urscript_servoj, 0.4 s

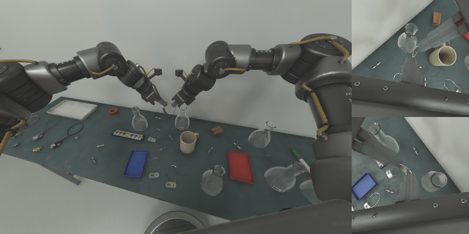R joints 109 29 -99 109 -56 -5 -53, 585 -79 1013, 40 41 -82, 71 -70 0, 0. L joints 100 15 -90 84 -58 14 -93, 599 -30 1013, 11 -57 -82, -98 -20 0, 0. Torso joints 670. Base. Head -9 44. Camera 132 -14 1370, 71 -11 -70, -16 -99 0
servoj([1.8951, 0.5094, -1.7277, 1.9069, -0.9800, -0.0958, -0.9337]) # right
rq_move(255) # right
servoj([1.7520, 0.2697, -1.5624, 1.4662, -1.0207, 0.2418, -1.6200]) # left
rq_move(255) # left
set_torso([0.670])
set_base([0.000, 0.000, 0.0000])
set_head([-0.1576, 0.7685])

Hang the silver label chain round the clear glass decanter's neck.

servoj([1.8949, 0.5051, -1.7277, 1.9043, -0.9804, -0.0957, -0.9328]) # right
rq_move(254) # right
servoj([1.7516, 0.2733, -1.5625, 1.4676, -1.0207, 0.2425, -1.6217]) # left
rq_move(254) # left
set_base([0.000, 0.000, -0.1086])
set_head([-0.1565, 0.7684])
